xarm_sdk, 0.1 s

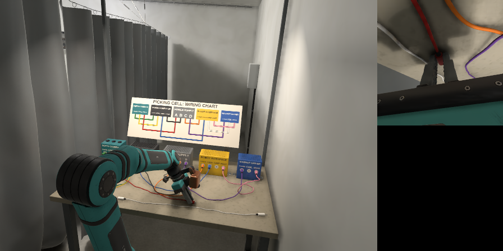R 362 -220 17, -15 -48 -87, 95 -30 0, 12. Base. Camera -642 -194 721, 95 -1 -31, 0 -100 3
arm.set_servo_cartesian([362.3, -220.1, 16.7, 179.8, 30.0, 72.6])
arm.set_gripper_position(96)
base.move(0.0, 0.0, 0.0)

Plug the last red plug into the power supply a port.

arm.set_servo_cartesian([363.6, -219.3, 28.6, 179.9, 30.0, 74.1])
arm.set_gripper_position(0)
